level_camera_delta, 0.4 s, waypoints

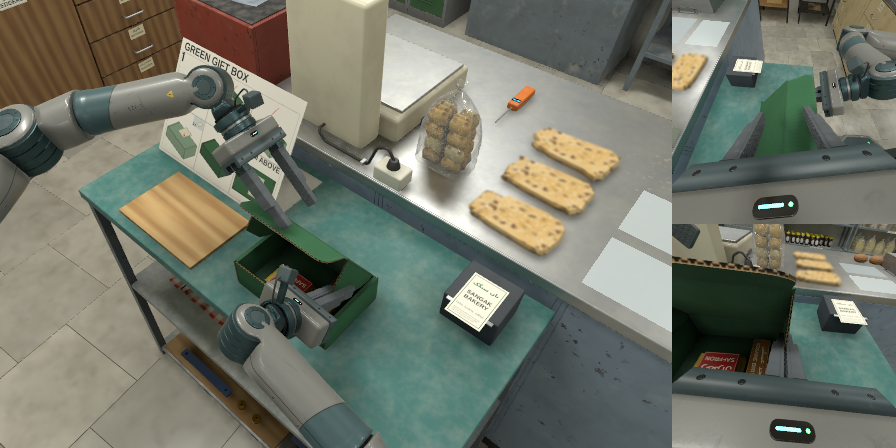R 20 824 581, 58 49 65, 73 3 -68, 2. L -68 691 663, 56 67 -48, -52 -16 -84, 72. Base. Camera 933, 0 74 67, 100 0 0

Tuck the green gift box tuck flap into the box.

R501500500499500501498 L495542494501501500493 B500500500
